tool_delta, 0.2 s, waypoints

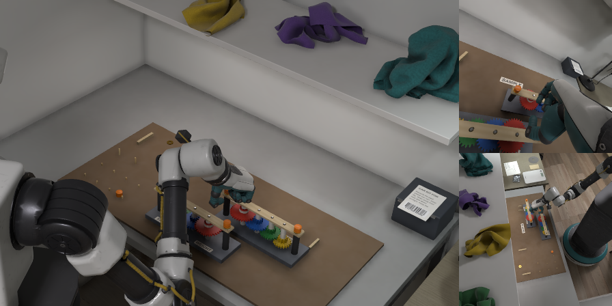R 57 1144 1349, -6 99 9, 82 0 58, 16, tips 17 25 107, 17 69 108, 7 44 74, -10 40 66, -22 39 59. Base. Camera 1263, 3 60 80, 100 -5 0

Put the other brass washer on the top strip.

R498500500500500500501t499499499i500500500m500500500r500500500l500500500 B503503500
